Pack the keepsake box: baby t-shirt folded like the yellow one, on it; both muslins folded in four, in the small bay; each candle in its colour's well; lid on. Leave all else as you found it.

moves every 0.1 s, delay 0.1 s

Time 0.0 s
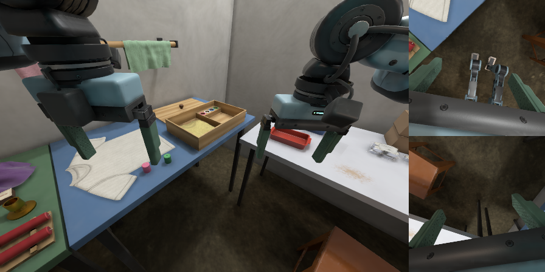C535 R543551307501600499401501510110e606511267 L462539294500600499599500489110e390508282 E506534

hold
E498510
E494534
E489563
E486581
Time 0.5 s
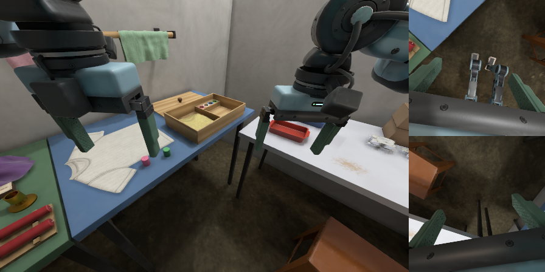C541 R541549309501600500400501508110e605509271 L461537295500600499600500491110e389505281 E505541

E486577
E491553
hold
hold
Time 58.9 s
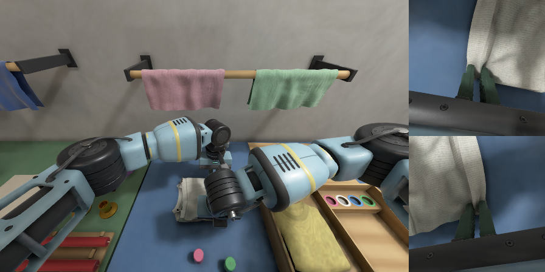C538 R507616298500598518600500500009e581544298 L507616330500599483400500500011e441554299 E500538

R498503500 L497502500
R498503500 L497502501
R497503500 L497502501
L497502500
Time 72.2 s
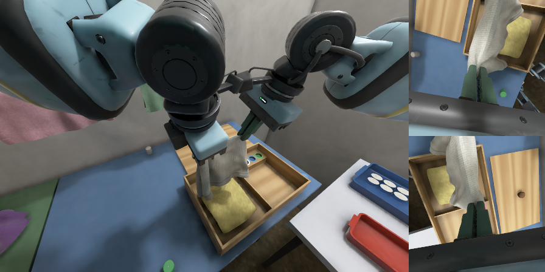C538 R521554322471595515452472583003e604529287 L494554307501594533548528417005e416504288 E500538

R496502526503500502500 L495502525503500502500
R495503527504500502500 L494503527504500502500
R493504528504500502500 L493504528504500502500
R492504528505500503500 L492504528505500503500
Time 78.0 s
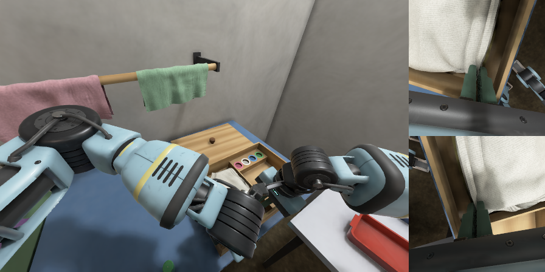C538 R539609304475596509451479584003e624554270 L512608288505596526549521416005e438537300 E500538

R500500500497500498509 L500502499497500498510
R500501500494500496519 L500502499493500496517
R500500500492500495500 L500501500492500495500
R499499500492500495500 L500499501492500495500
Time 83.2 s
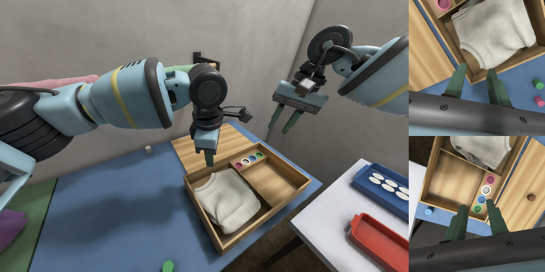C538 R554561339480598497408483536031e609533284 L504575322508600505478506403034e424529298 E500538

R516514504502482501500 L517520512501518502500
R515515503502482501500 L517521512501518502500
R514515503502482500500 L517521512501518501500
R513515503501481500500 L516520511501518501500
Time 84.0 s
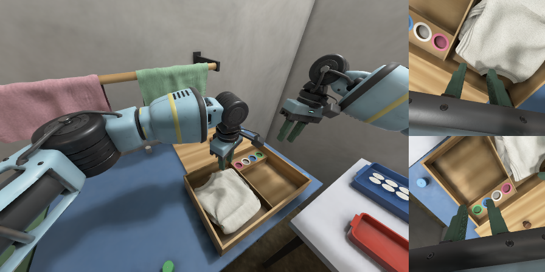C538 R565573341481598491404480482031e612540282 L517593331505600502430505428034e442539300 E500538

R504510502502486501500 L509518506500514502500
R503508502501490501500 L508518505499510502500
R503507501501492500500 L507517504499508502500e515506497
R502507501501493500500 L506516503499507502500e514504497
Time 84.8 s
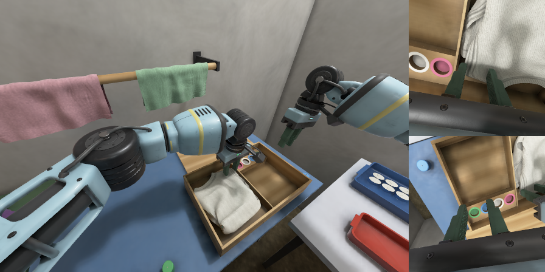C538 R567579342482598489413479456031e612543282 L523607334500600500414500449034e454546298 E500538

R500503500501497500500 L500509500
R500502500500497500500e498508501 L500508500500500500497
R500501500e496516502 L500508500500500500508
R500501500500499501500e497517501 L500507500
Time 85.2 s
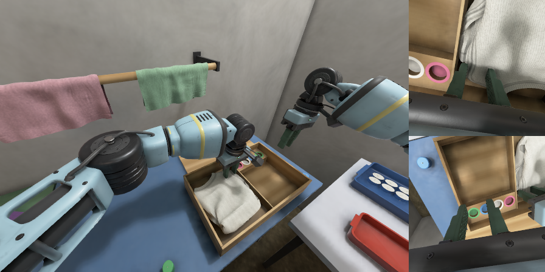C538 R567580343483598489415480452031e612547283 L523611334500600500414500450032e455549297 E500538

R501502499e498513501 L500508500
hold
hold
hold
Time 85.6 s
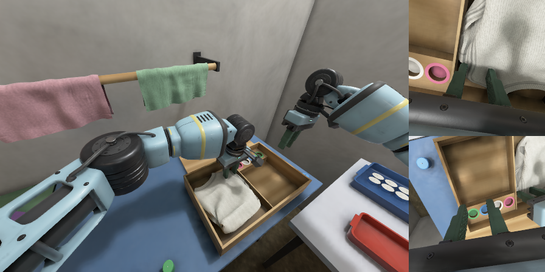C538 R568581342482598490415479452031e611550283 L523611335500600499414499450032e456549297 E500538

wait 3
L500505500
L499503500501500499490
L498502500501500499490
L498502499500500500490
L498503499500500500497
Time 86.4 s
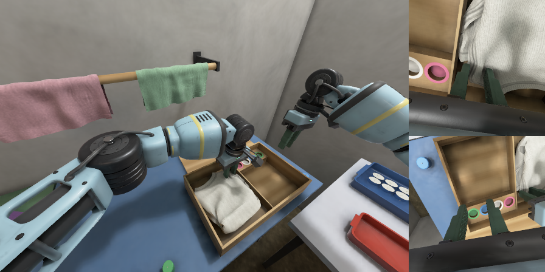C538 R568581342482598490415479452031e611550283 L522611334500600500414500450022e454549298 E500538

L498503499500500500494
hold
L499502499500500500496
L498502498
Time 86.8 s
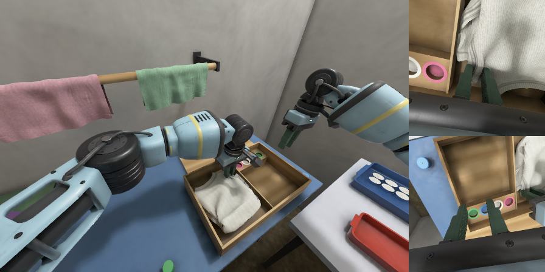C538 R568581342482598490415479452031e611550283 L522611334500600500414500450016e454549298 E500538

L498503498500500500496
L498502499
L498502499500500500497
L498503499
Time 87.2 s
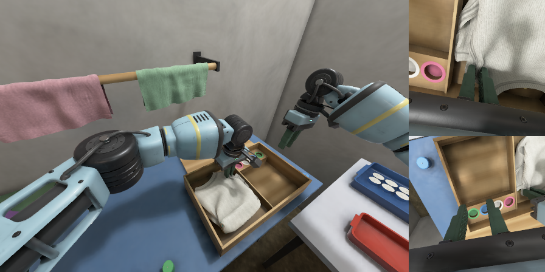C538 R568581342482598490415479452031e611550283 L521611334500600500414500450008e452549298 E500538

L498502499
L498502498
hold
L498502499500500501490
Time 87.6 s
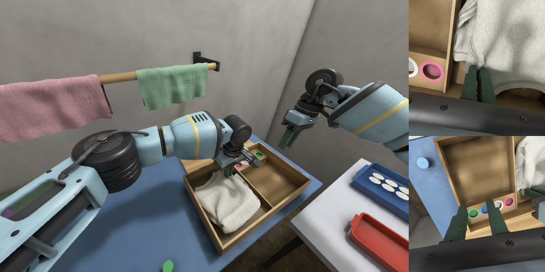C538 R568581342482598490415479452031e611550283 L521611333500600500414500450004e451549298 E500538

hold
hold
hold
R499500500500501500500 L499498499500499499500
R499500500500502500500 L499494499501498498500
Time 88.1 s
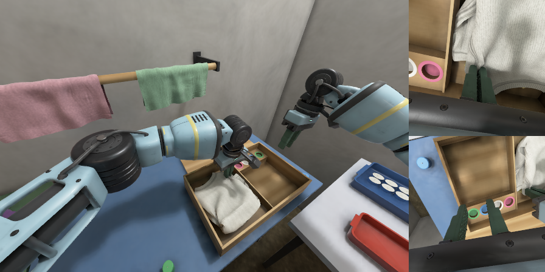C538 R568581342482598490415479452031e611550283 L520611333500600500414500450003e451548298 E500538

R499500500499502499500e501494499 L499489498501497498500
R498500499499503499500e502492499 L500486497501496498500
R496499498500503500500 L500484496501496497500
R495500497499503500500 L499482494501496497500
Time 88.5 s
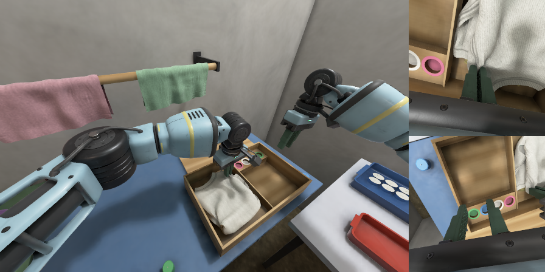C538 R567581342482598490413479455031e612548282 L520606332503600502416504446003e447546299 E500538

R492500497499504500500 L499478492501493496500e487486502
R488502496499504500500 L500476488501489495500
R482504496499504499500 L499472481502486494500
R476506496499505499500 L499471474501485493500
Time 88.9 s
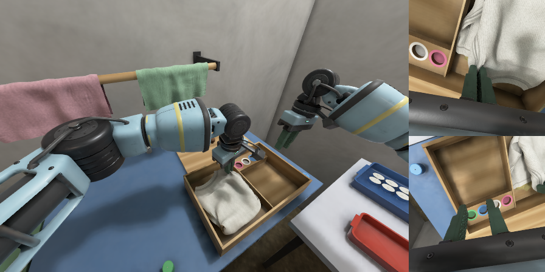C538 R564581340482598489411479460031e611548283 L520597329508600504423509437003e442542300 E500538

R472507495499505500500 L498472470501484493500
R471508495499505500500 L498476469500483493500
R472508494500504499500 L498482470499484492500
R473509494500504499500 L497488471497485492500e483496499
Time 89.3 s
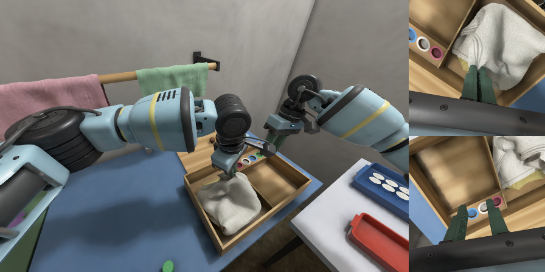C538 R552584338482598489408479467031e608550285 L519586316516598509441518421003e433536300 E500538

R475511493500504499500 L496493473496486492500e484498499
R476512493500503499500 L496494474496487492500e483498498
R478512493500503498500 L496495475496488492500e485500498
R480510494500503499500 L496496477497489493500e486503499
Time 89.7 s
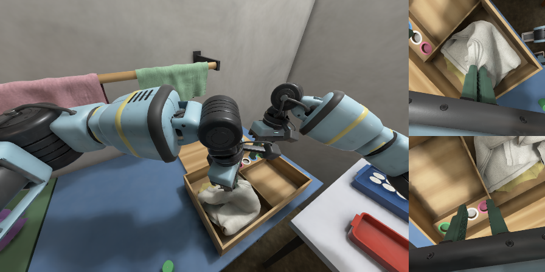C538 R541589335483598490406481472031e603553288 L517582304526596510461519410003e425536299 E500538

R482513493499502499500e492508505 L496501479496490494500e489506499
R485508495500502499500 L497498483497492495500
R491502498 L499497491
L499502496
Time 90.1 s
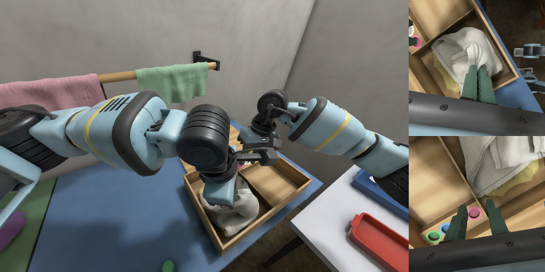C538 R533592333485598491405483475031e600554290 L516580295533594510477519405003e420536298 E500538

hold
R500500500 L500500500500499500500
hold
hold
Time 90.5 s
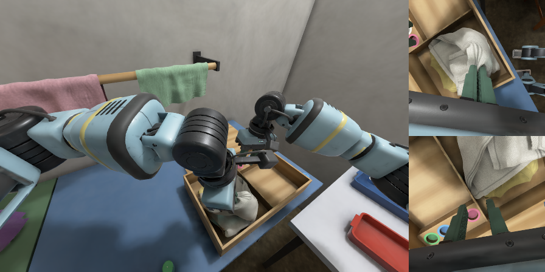C538 R533593333485598491404483476031e599555290 L515580294534594510478518404003e420536298 E500538

hold
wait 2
R497505499501498499500
R493510497502496497500
R491514496503494496500
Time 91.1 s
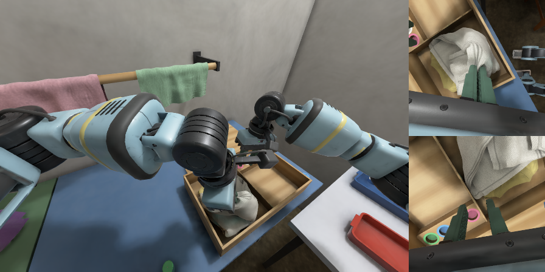C538 R532594332486599491405484474031e599555290 L515580294534594510478518404003e420536298 E500538

R490516496504493496503
R491517496504492495500
R493518496504492495500
R494518496503494495500
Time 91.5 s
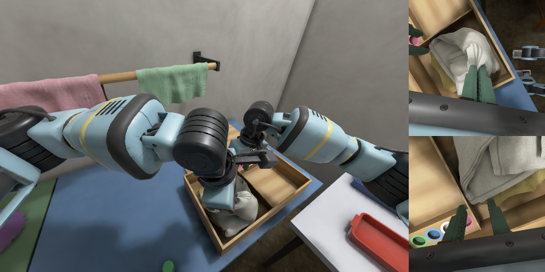C538 R528600331493600495407492464034e596557291 L515580294534594510478518404003e420536298 E500538

R496517498503496495500
R497515499502497497500
R499514499501498498500
R500512500
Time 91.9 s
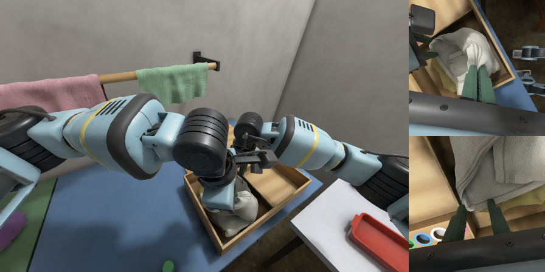C538 R527608330499600499410499457034e594559292 L515580294534594510478518404003e420536298 E500538

R500509500
R500505500
hold
hold
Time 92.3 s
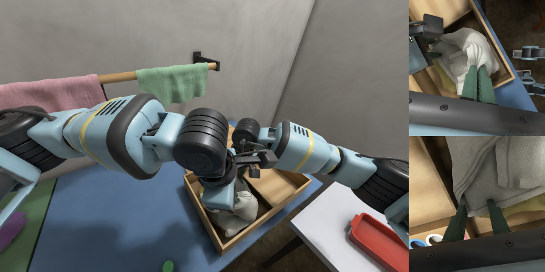C538 R526611329500600500410500457034e593561292 L515580294534594510478518404003e420536298 E500538

R500502500
R500502500500500500495
hold
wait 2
R501502500500500500496
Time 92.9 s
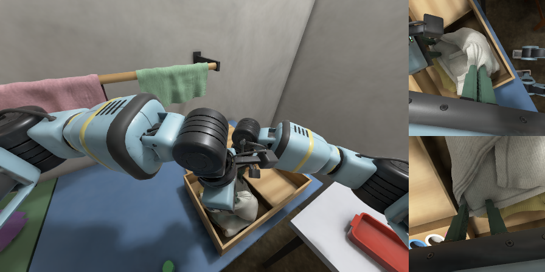C538 R526611329500600500410500457029e593561292 L515580295534594510478518404003e420536299 E500538

hold
hold
R501502500500500499495
hold
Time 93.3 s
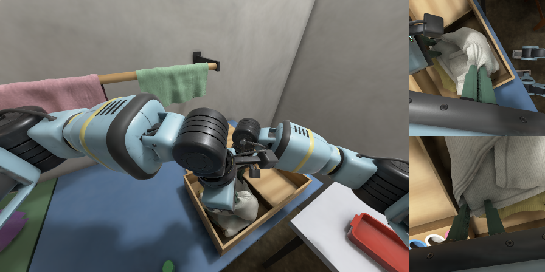C538 R526611329500600500410499457021e593561292 L515580295534594510478518404003e420536299 E500538

hold
R501502501500500500496
hold
hold
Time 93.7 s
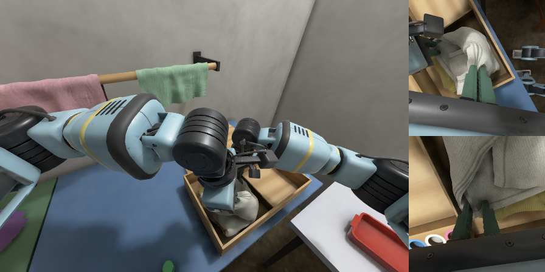C538 R526611329500600499410499456017e593561292 L515580295534594510478518404003e420536299 E500538

R501502500500501499495
hold
hold
R500502500500500500497
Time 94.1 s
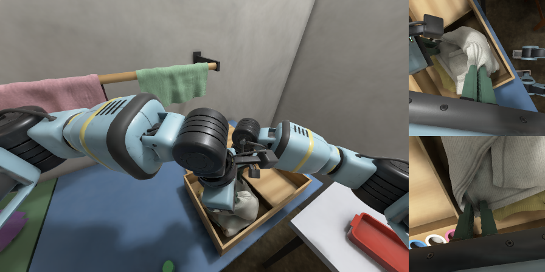C538 R526611329500600499410500457012e593561292 L515580295534594510478518404003e420536299 E500538

R500502500500500500497
R500502500500500500497
hold
hold
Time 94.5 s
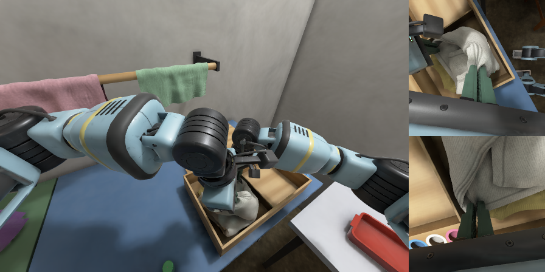C538 R526611330500600500410500457005e593561292 L515580295534594510478518404003e420536299 E500538

hold
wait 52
R500496500500503500500 L499497500
R500491500499506501500 L497495499499499501500
R501486500499508501500 L495493498498498501500
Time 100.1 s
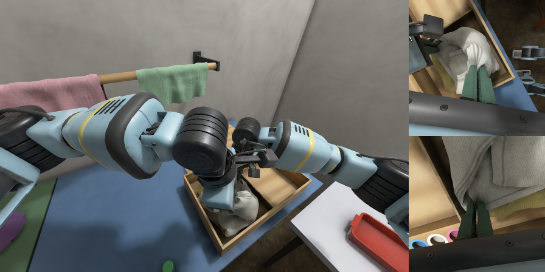C538 R526610329499600499408499461004e593560292 L515579294533594510478518404003e420536298 E500538

R502484500499509501500 L495492498498498501500
R501483500499510502500 L494491498498498502500
R501482499498510502500 L494490498499498502500
R502481499498511501500 L493489498499498502500
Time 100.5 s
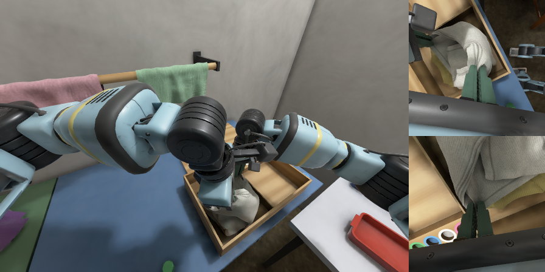C538 R527604329497600498404497473004e594559292 L513576293531595508480515403003e419534298 E500538

R502480499499511501500 L492489498498498502500
R501479499498512502500 L491488499497498502500
R502478498498513502500 L490487499498498502500
R502478498498514501500 L489487498498498502500
